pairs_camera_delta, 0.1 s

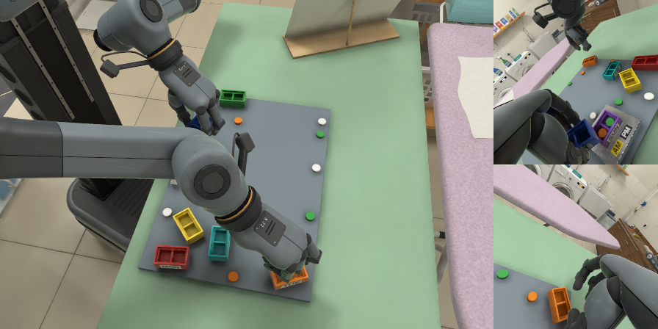R 53 145 602, 2 56 83, 87 39 -29, 15, tips 17 25 108, 26 68 109, 6 44 75, -13 40 66. L -97 -73 742, 2 56 83, -83 -45 32, 27, tips 16 -25 123, 25 -69 125, 6 -69 125, -14 -42 56. Base. Camera 674, -2 -55 -83

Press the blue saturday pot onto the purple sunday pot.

R: position x=+0 y=+0 z=+0 rotation rx=-0.1 ry=+0.0 rz=+0.1 thumb thumb_x=+0 thumb_y=-1 thumb_z=+0 index index_x=+0 index_y=-1 index_z=+0 middle middle_x=+0 middle_y=+0 middle_z=+0 ring ring_x=+0 ring_y=+0 ring_z=-1 | L: position x=-3 y=+8 z=-9 rotation rx=+0.1 ry=-7.7 rz=-12.0 grip=-15 thumb thumb_x=+5 thumb_y=-37 thumb_z=-15 index index_x=-2 index_y=+19 index_z=-6 middle middle_x=+0 middle_y=+18 middle_z=-7 ring ring_x=+0 ring_y=+0 ring_z=+0 | base forward=+0 left=+0 turn_left=+0.0
